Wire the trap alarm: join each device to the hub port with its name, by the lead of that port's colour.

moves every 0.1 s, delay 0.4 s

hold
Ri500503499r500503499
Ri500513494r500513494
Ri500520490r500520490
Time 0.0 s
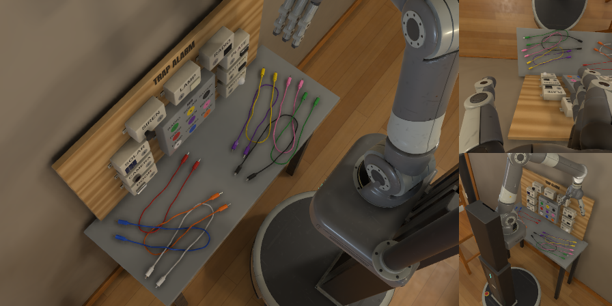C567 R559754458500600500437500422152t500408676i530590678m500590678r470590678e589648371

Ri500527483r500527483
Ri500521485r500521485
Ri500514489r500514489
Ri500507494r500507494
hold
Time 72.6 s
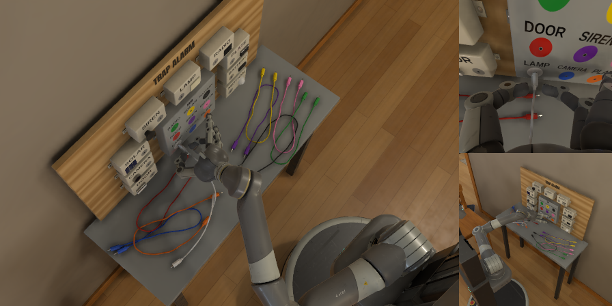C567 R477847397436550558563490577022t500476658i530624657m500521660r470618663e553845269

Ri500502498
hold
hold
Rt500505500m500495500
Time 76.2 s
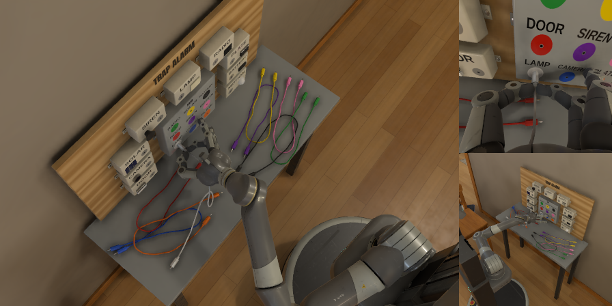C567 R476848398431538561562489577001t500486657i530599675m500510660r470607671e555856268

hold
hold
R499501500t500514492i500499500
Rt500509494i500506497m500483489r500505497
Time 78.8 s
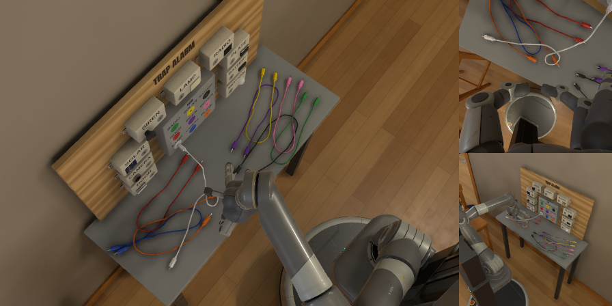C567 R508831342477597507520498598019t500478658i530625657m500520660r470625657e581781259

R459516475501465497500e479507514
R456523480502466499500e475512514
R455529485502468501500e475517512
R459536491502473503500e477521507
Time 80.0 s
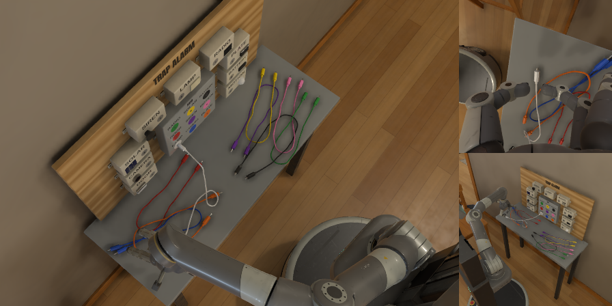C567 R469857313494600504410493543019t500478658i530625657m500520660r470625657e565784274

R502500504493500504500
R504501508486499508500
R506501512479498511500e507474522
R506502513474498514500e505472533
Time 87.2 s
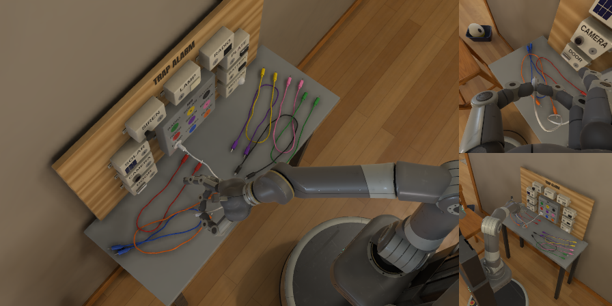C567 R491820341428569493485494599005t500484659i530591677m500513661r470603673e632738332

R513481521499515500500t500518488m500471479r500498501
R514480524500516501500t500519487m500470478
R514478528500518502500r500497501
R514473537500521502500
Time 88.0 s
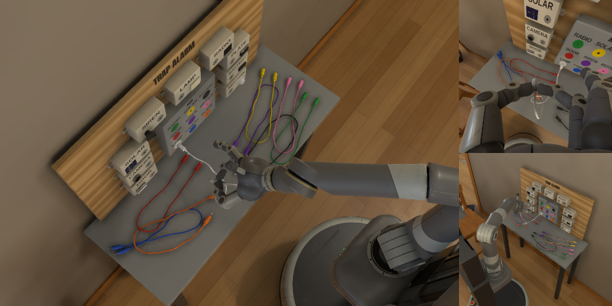C567 R502804360430567523528496596005t500484659i530594676m500513661r470596676e646739329

R470479551502510505500
R464485546502506504500
R464490539502503503500
R470495529
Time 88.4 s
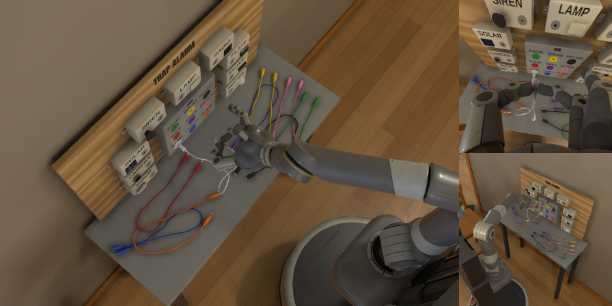C567 R502790383435562545556499583005t500484659i530594676m500513661r470596676e643738325

R480498519
R490499508
Rr500499501
Rt500515490i500498501m500475483r500496502
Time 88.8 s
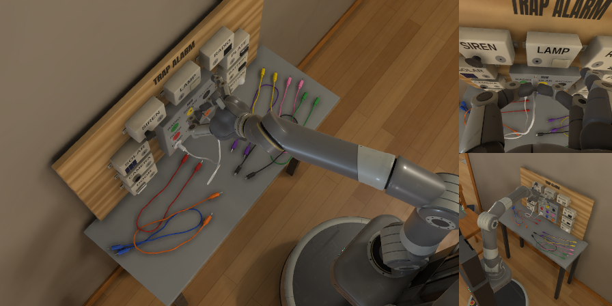C567 R487784402437558551563500578005t500484659i530594676m500513661r470596676e623738325

Rt500512492i500495502m500480487r500494502
Rt500509494i500496502m500484490r500497501
Ri500500501
Ri500502499r500502499
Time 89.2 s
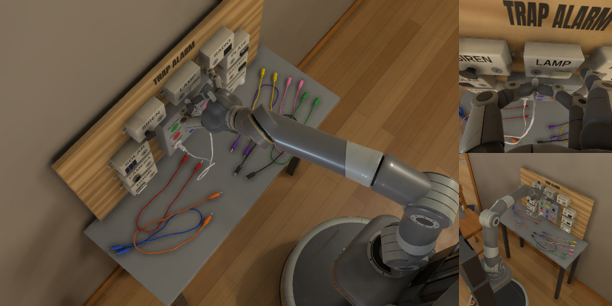C567 R483783405436557552563500578005t500484659i530594676m500513661r470595676e616739325

Ri500512494r500512494
Ri500517491r500517491
Ri500517490r500517490
Ri500517489r500517489
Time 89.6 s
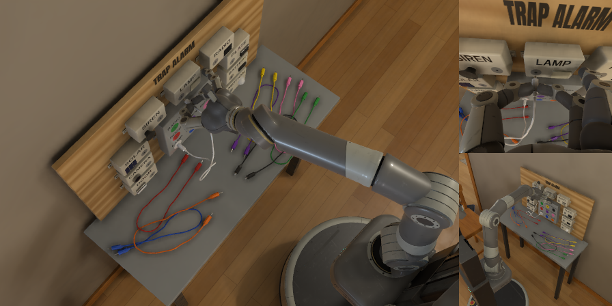C567 R483783405436557552563500578005t500484659i530592678m500513661r470591678e616739325

Ri500516489r500515489
Rr500511492
Ri500509492r500507494
Rr500505497
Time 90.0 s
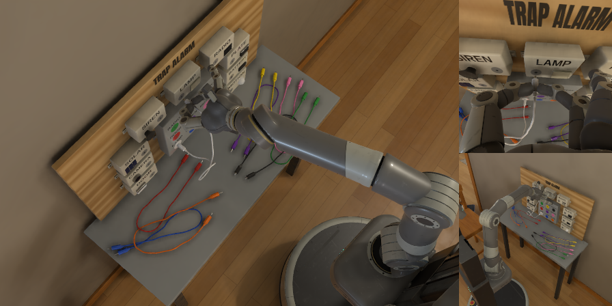C567 R483783405436557552563500578005t500484659i530609668m500513661r470608668e616739325

hold
hold
R500500501501501501500
R499500502502501502500
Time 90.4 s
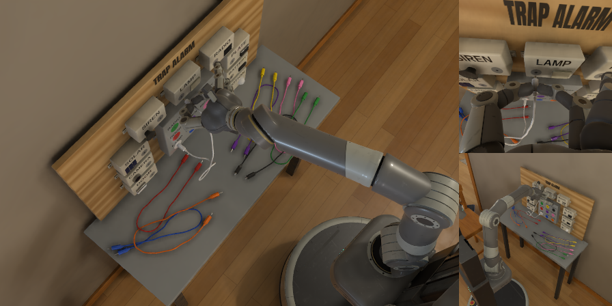C567 R483783405436557552563500578005t500484659i530623658m500513661r470622659e616739325

R497500502
R497500503
R497500504
R497500503
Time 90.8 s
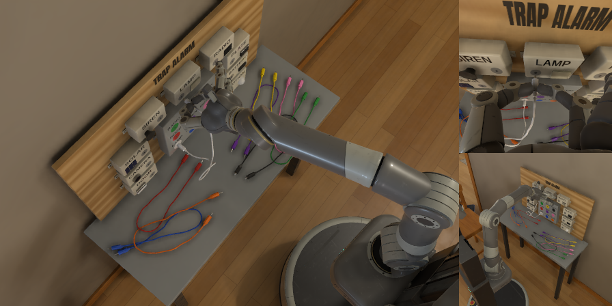C567 R483783405436556553563500578005t500484659i530626655m500513661r470625657e616739325

R497500502
R497499502
R497499503
R497500503
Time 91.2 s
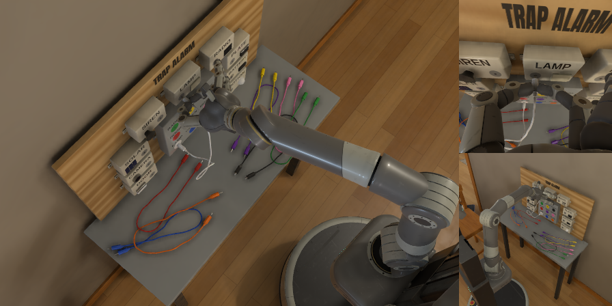C567 R482784407436555553563500577005t500484659i530626655m500513661r470624657e614740325

R497500503
hold
hold
hold
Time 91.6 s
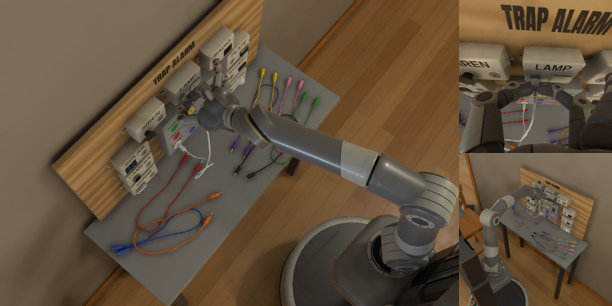C567 R481783407436555553563500577005t500484658i530626655m500513661r470624657e613740325

hold
R497501503
R496501503
R496501504
R497500503
hold
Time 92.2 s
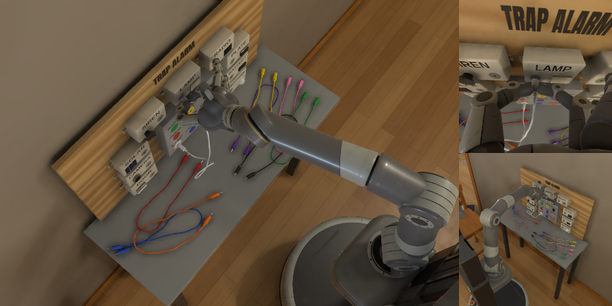C567 R481783407436555553563500577006t500484658i530626655m500513661r470624657e613740326

hold
R500500500
R501500499
hold
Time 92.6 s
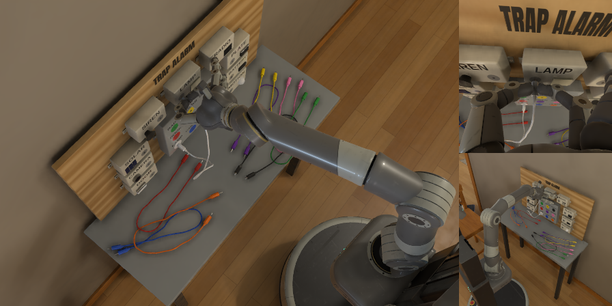C567 R480784408436555553563500577005t500484659i530626655m500513661r470624657e612740326

hold
hold
R503500497t500505497i500498502m500493496r500499501
R506500495t500509495i500496504m500486492r500496504
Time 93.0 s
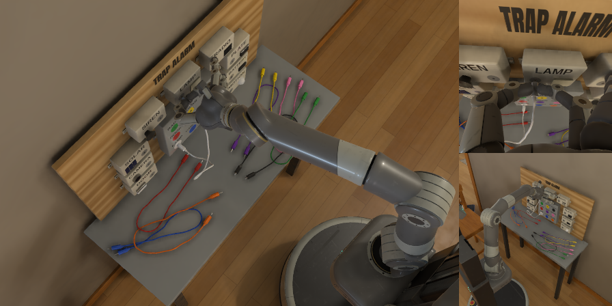C567 R480784408435555553563500577005t500484659i530626655m500512661r470624657e612740326

R509499493t500514492i500493506m500479487r500492506
R508499493t500512493i500493506m500483489r500492507
R506500494t500510494i500492506m500485491r500492506
R505501496i500492506r500492506
R504500498i500492506r500492505
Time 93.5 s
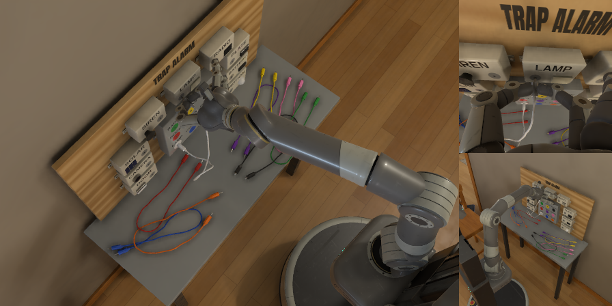C567 R481784407435555553563500577005t500484659i530623658m500512661r470622659e613740326

Ri500492505r500492505
Ri500492505r500492505
Ri500492505r500492505
Ri500492505
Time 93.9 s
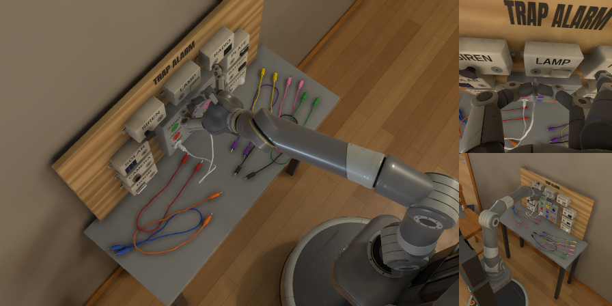C567 R484784405435555553563500577005t500484659i530614665m500513661r470612667e617739325

Ri500492504
Ri500492504
hold
Ri500509495r500508495
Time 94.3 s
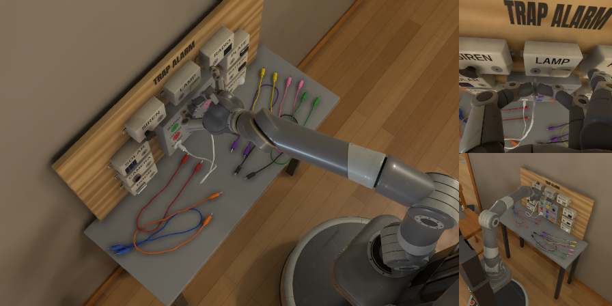C567 R484784405436555553563500577005t500484659i530604671m500513661r470602673e617739325

Ri500517490r500515490
Ri500517490r500517489
Ri500516489r500516488
Ri500513490r500513489
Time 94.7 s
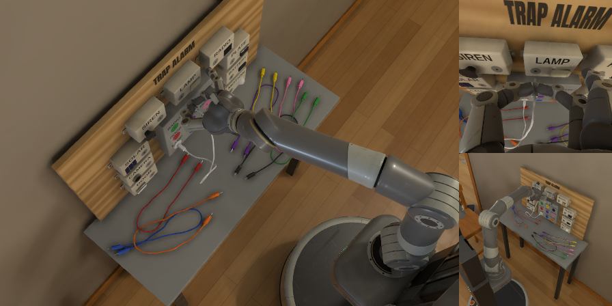C567 R484784405436555553563500577005t500484659i530596675m500513661r470600675e617739325

Ri500511491r500506495
Rr500506495
Rr500505495
hold
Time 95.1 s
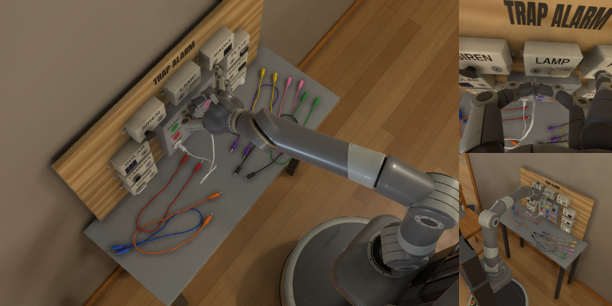C567 R484784405436555553563500577005t500484659i530617663m500513661r470620662e617739325

hold
Rt500505498i500497502m500494497r500499500
Rt500508496i500493506m500489494r500497503
Rt500511494i500493506m500484491r500494505
Ri500492506r500493505
Ri500492506r500492506
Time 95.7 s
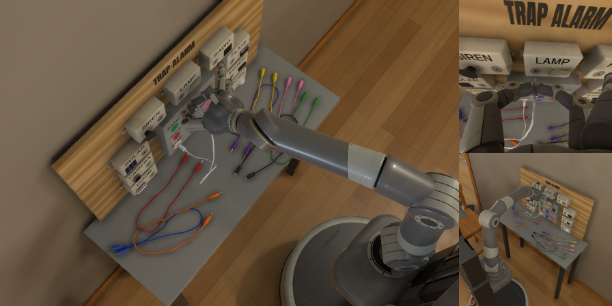C567 R484784405436555553563500577005t500484659i530626656m500513661r470623658e617739325

Ri500492506r500492506
Ri500492505m500484490r500492505
Ri500492505r500495503
Ri500492505
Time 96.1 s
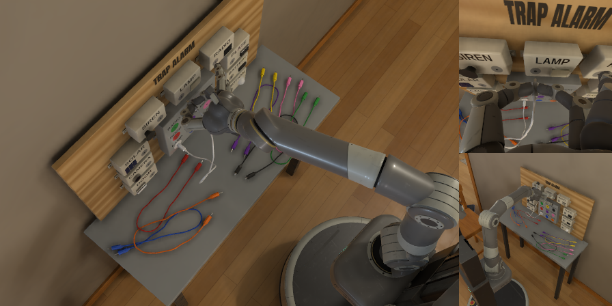C567 R484784405436555553563500577005t500484659i530618662m500513661r470616664e617739325

Ri500492505r500495502
Ri500492504r500495503
Ri500492504r500494503
R499500501i500494503r500494503
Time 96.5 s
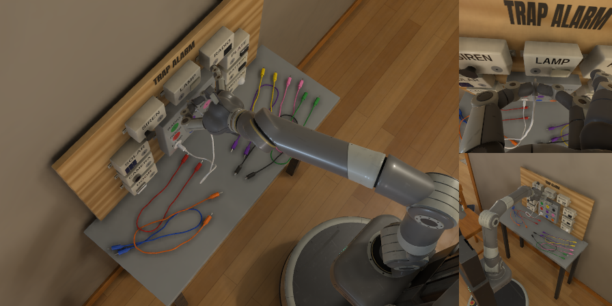C567 R484784405436555553563500577005t500484659i530608669m500513661r470606671e617739325

R496499504498500498500r500496502
R493499506497499497500r500496501
R492500506498499498500
R493500505
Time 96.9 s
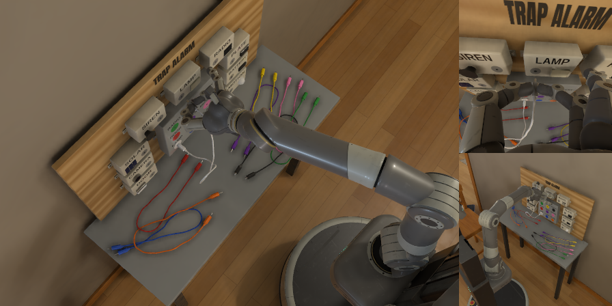C567 R484784405436555553563500577005t500484659i530598674m500513661r470601674e617739325

R495499504r500499501
R497500503
R497500503t500512492m500481488e494501497
R497500503t500514491m500479486e494501497
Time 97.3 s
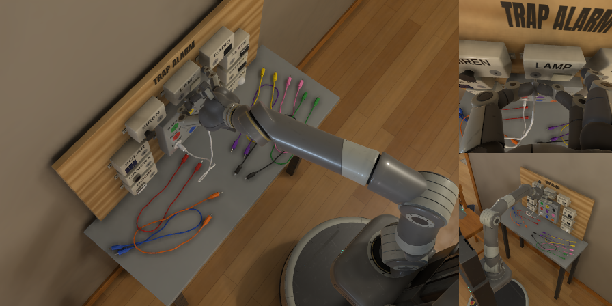C567 R481784407437558551563500578005t500484659i530595676m500513661r470595676e613740326

R497500503t500516490m500476484e496501500
R497500503t500517488m500473481
R496500503t500519487m500471479
Rt500520486m500470478
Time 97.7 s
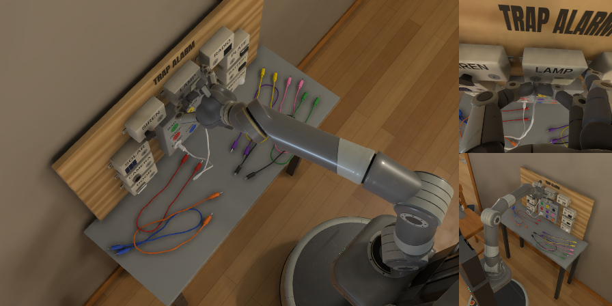C567 R480783408437558551563500578005t500484659i530595676m500513661r470595676e610741326

hold
R497500503
hold
hold
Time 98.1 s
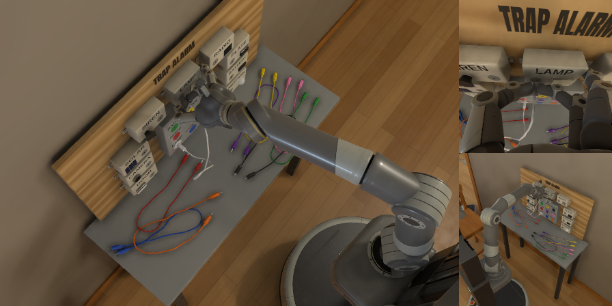C567 R479783408437558551563500578005t500484659i530596676m500513661r470595677e609741326

R496500504
R495500504
R495500505
R494501505
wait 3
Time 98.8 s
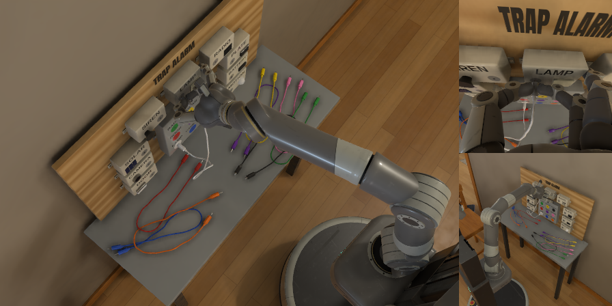C567 R479783408437559551563500578005t500484659i530596676m500513661r470595677e609741326

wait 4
R499501501t500511494i500499501m500483491
Rt500500499i500500501m500499500
R499501500t500498500i500499500m500501500
Rt500497500i500499500m500503500
R500500499t500496500i500500499m500505500
R501500499t500493500i500506497m500508500r500509496
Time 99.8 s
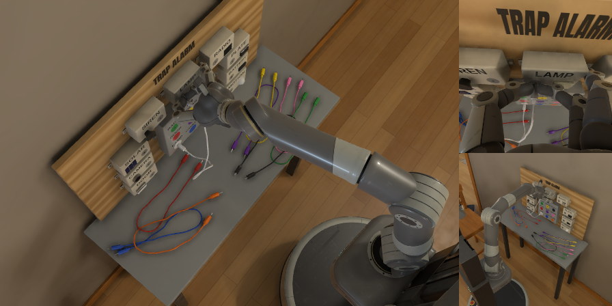C567 R478783409437558551563500578005t500484660i530597675m500513661r470595677e608741326

R504500497t500494499i500513492m500507499r500517491
R508501495500500501500t500496499i500521487m500504499r500517490
R512502492503500503500t500499499i500518488r500514491
R513503490505500505500i500510493r500512491
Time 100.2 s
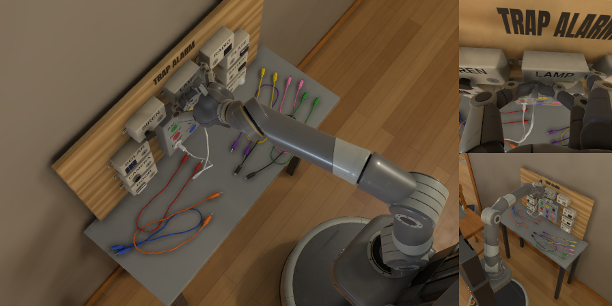C567 R478783409437558551563500578012t500481659i530599674m500516661r470595676e608741326

R511503495505501506500i500513489r500510491
R504504496504501506500i500506494r500505495
R501505498504500505500i500504496r500505496
R502503499504500505500r500506494
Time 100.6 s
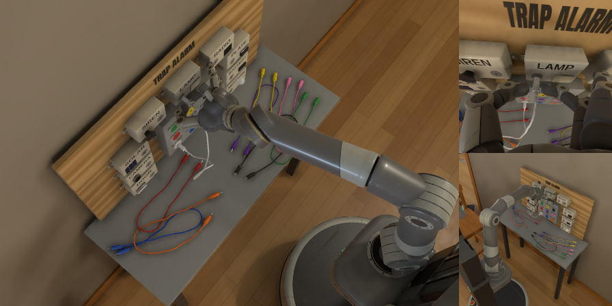C567 R482784406435555553562499578021t500477658i530617664m500521660r470615665e613740325

R503503499504500506500
R501503497504500505500
Rr500503497
Rr500503497
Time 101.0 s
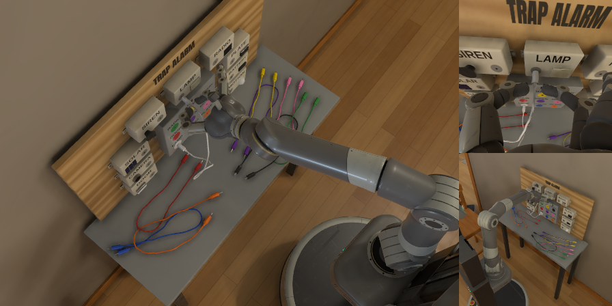C567 R484786405431545556563500578021t500477658i530624657m500521660r470619662e619739324

Rr500503497
Rr500506494
hold
hold
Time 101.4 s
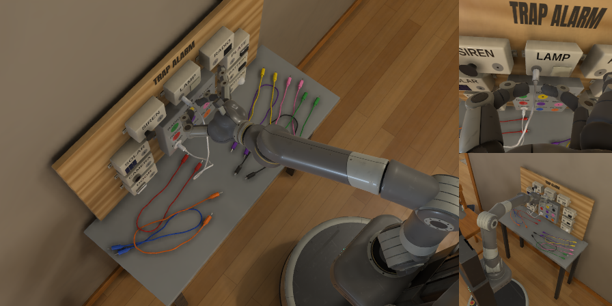C567 R484786404428539558563500578021t500477658i530624657m500521660r470618663e622738324

Rt500505500m500495500
hold
Rt500505500m500495500
Rt500504500m500495500
Rt500503500m500495500
Rt500503500m500495500
Rt500504500m500495500
Rt500504500m500495500
